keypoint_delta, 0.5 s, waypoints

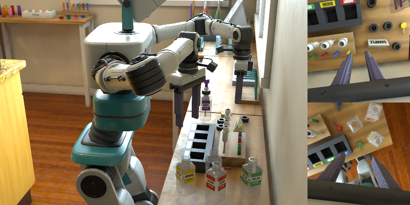R 102 584 1264, 0 100 1, -67 1 -74, 73. L 326 634 1562, -1 100 1, 19 -1 98, 34. Base. Camera 815, -1 38 92, 100 2 0

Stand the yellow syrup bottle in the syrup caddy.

R491575419520501468477499527 L510510488503501498502500498 B500500500
